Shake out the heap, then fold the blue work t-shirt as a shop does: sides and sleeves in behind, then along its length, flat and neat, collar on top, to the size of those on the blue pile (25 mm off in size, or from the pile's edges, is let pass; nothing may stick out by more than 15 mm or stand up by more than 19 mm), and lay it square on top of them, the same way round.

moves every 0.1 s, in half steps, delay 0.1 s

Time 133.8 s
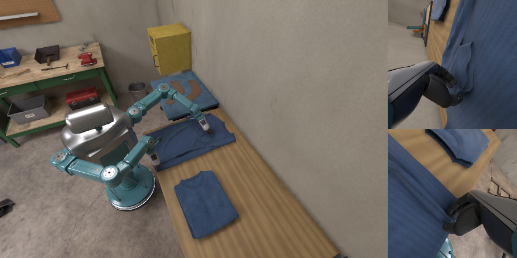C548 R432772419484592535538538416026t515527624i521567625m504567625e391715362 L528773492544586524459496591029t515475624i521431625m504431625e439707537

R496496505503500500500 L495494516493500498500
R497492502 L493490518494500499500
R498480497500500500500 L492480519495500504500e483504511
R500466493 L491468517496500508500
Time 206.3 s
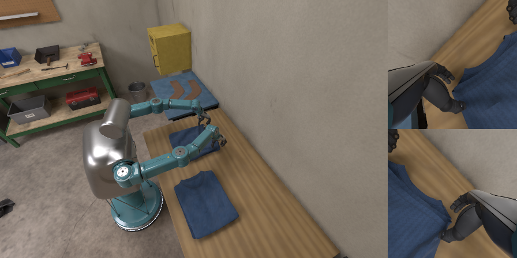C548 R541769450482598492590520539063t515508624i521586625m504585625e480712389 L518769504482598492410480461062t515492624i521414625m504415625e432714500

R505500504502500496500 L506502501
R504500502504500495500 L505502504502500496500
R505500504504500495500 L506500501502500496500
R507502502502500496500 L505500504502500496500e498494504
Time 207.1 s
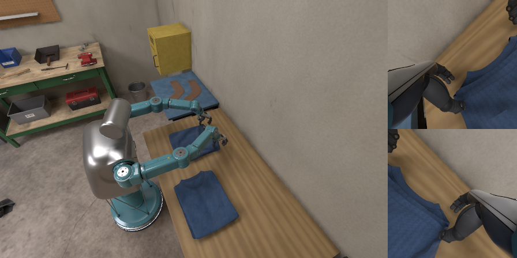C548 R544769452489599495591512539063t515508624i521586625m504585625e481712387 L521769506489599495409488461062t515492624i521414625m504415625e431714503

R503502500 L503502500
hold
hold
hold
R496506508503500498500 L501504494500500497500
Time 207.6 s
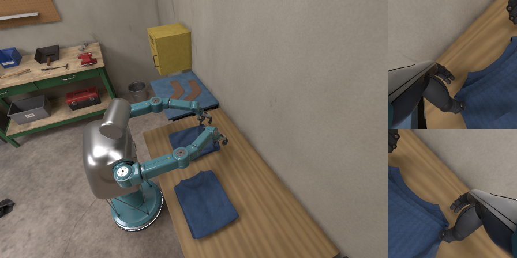C548 R544769452490599496591511539063t515508624i521586625m504585625e481713387 L521769506490599496409489461062t515492624i521414625m504415625e431714503

R491512515 L500510490502500496500
R491518512500500497500 L500518493
R496518505 L500520497
R498524501502500499500 L500524497
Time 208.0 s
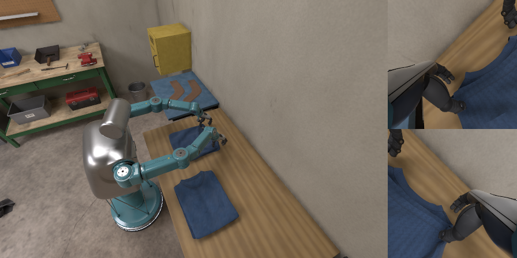C548 R543771454492600497592509539063t515508624i521586625m504585625e481714387 L521771504492600497409491461062t515492624i521414625m504415625e430715504

R500526500 L499524498
L500518500
R500506500
R500504500
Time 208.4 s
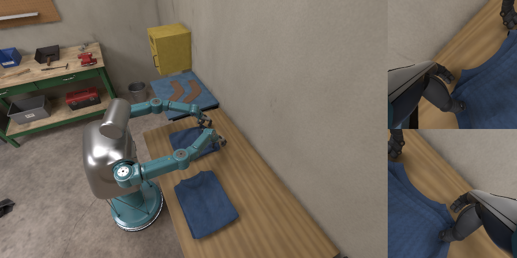C548 R543775454492600497592508539063t515508624i521586625m504585625e481716387 L521776504492600497409491460062t515492624i521414625m504415625e430717503

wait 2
Lt500500501
Rt500506500i500495500m500495500 L500500500t500494500i500506500m500505500
R499504498498500501500 L497502500t500494500
R496504498i500495500m500495500 L494502499498500501500t500496500i500506500m500505500
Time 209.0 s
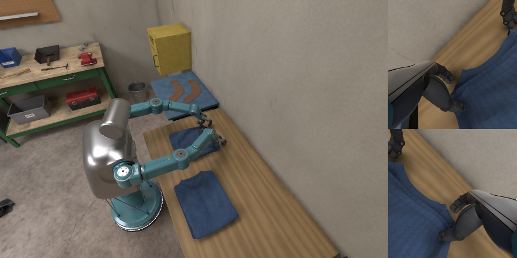C548 R543775454492600497592508539062t515508624i521585625m504585625e481716387 L521776504492600496409491461061t515491625i521416625m504416625e430717503

R495504496t500505500i500495500m500495500 L494502499t500495500i500505500m500505500
R495504496498500501500t500505500i500495500m500495500 L496502498500500503500i500505500m500505500
R495504496t500505500i500495500m500495500 L496502498t500496500i500505500m500505500
R496504498500500503500t500504500i500495500m500495500 L496502498t500496500i500504500m500505500
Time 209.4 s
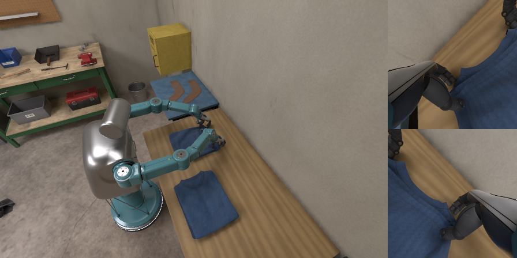C548 R541776453491599496592510539050t515513624i521578625m504578625e481716387 L520776504491599496409490461048t515486624i521423625m504423625e430717505

R496504498t500504500i500495500m500495500 L496502498498500501500t500496500i500504500m500505500
R495504496t500504500i500495500m500495500 L495502496t500496500i500504500m500505500
R495504496498500501500t500504500i500495500m500495500 L495502496500500503500t500496500i500504500m500505500
R495504496t500504500i500495500m500495500 L494502499500500503500t500496500i500504500m500505500
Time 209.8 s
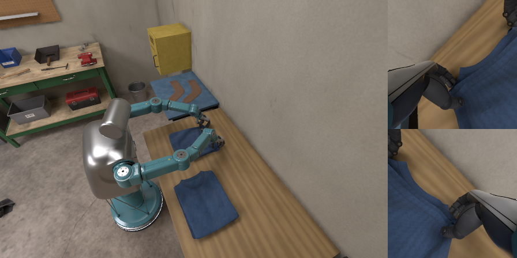C548 R540776453489599496591511539038t515518624i521571625m504571625e481715385 L518776503489599495409488461037t515481624i521429625m504430625e429717506

R493504498500500503500i500495500m500495500 L496502498t500496500i500504500m500505500
R495504496t500503501i500495500m500495500 L496502498498500501500t500496500i500504500m500505500
R495506496498500501500t500503501i500495500m500494500 L495502496t500496500i500504500m500506500
R495506496498500501500t500504501i500495500m500494500 L493504498500500503500t500495500i500504500m500506500
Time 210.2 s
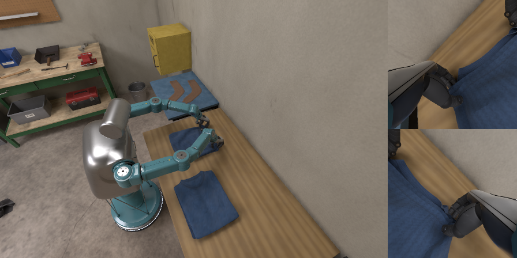C548 R539776452488599496591513539028t515523624i521565626m504565626e482715385 L517776502488599495409487461028t515477624i521433625m504436626e429717506

R493506498497500502500t500505500i500494500m500494500 L494504499500500503500t500495500i500504500m500506500
R493506498t500506500i500494500m500494500 L496502498t500495500i500505500m500506500
R493508498500500503500t500507499i500493499m500493499 L495502496498500501500t500495500i500505500m500506499
R494508495500500503500i500493499m500493499 L493504498500500503500t500495500i500506500m500506499
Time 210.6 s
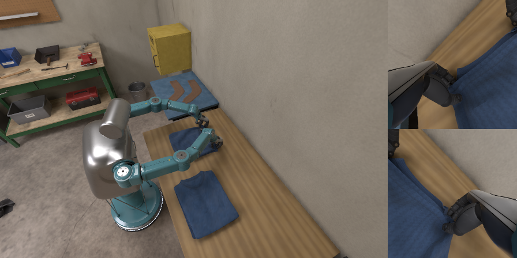C548 R538775452487599494591515539019t515527625i521560626m504559626e482715384 L516776502487599494409485461018t515473625i521437626m504442626e428716507

R494508495t500507500i500493500m500493499 L493504498498500504500t500494500i500506500m500506500
R492508496497500502500t500502500i500494500m500493499 L495504496t500493500i500507500m500506500
R492508496i500492499m500495499 L496506498t500492499i500508499m500506499
R493510498500498503500i500491498m500499499 L496506498t500497499i500509499m500507499
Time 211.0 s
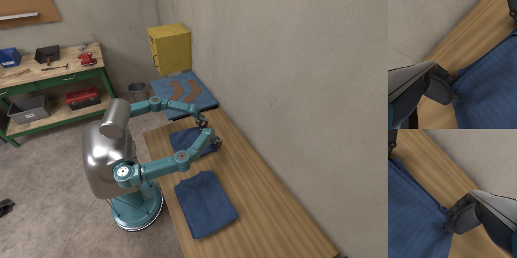C548 R537775451485599494591516539013t515528625i521556627m504555627e482715383 L515776501485599493409484461012t515471625i521440627m504447627e428716507

Rt501514497i500491497m500496498 L497506500500500503500t501489497i499509497m500505498
Rt503529490i499483492m501491495 Lt502473491i498517493m501509495
R499508498t505541482i498478487m501486492 Lt505459482i497524487m502513492
Rt505541480i496479487m501485492 L500506500t506456478i498525486m502515491
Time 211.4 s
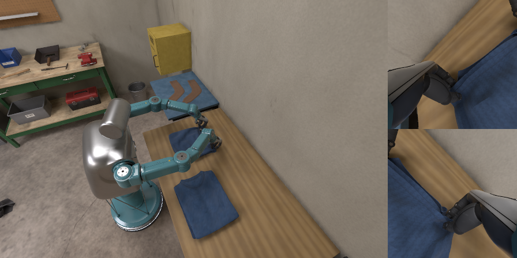C548 R536775451484599494590517539003t515531624i524546624m504553626e482715383 L514776501484598493410482461005t515469625i521448625m504450626e428716507

Ri495482489 Li498523487
Ri497480488
Rt506539481i497478488m501485492 Li498523487
Rm501484492 Li498524487
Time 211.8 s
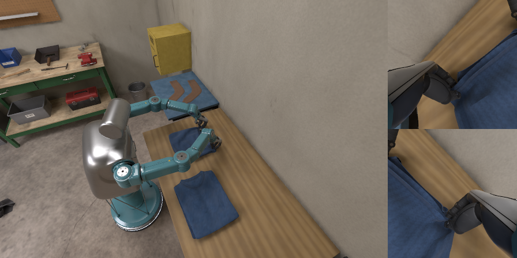C548 R536775451484599494590517539002t514533624i521547624m504553626e482715383 L514775501484598493410482461003t515467625i521449624m503450626e428716508

Rt506539480i497477487 Lt505458478
Rt506540480 Lm502516491
R500506497i497477487m499484491 L501504502502500499500t506457478
R499490498500500497500 L498490501502500496500
